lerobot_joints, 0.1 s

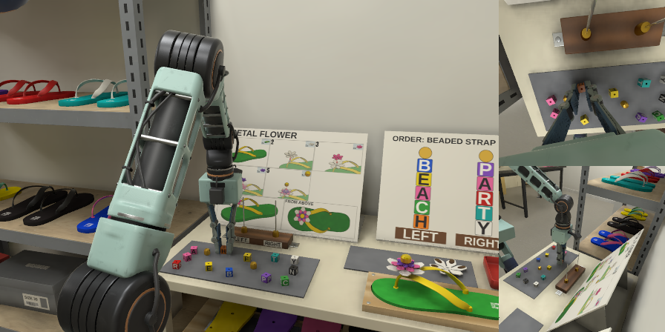R joints 1 30 23 98 -14 55 9, 513 143 23, 0 0 -100, 31 -95 0, 15. Torso joints 271. Base. Camera -305 -390 502, 84 47 -27, 48 -88 -3
{"j1.pos": 0.8, "j2.pos": 30.0, "j3.pos": 23.0, "j4.pos": 98.0, "j5.pos": -14.1, "j6.pos": 54.7, "j7.pos": 9.4, "grip.pos": 11, "t1.pos": 271.0, "forward.pos": 0.0, "left.pos": 0.0, "turn_left.pos": 0.0}

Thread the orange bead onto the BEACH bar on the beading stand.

{"j1.pos": 0.9, "j2.pos": 29.7, "j3.pos": 23.1, "j4.pos": 97.9, "j5.pos": -14.0, "j6.pos": 55.1, "j7.pos": 9.3, "grip.pos": 6, "t1.pos": 271.1, "forward.pos": 0.0, "left.pos": 0.0, "turn_left.pos": 0.0}
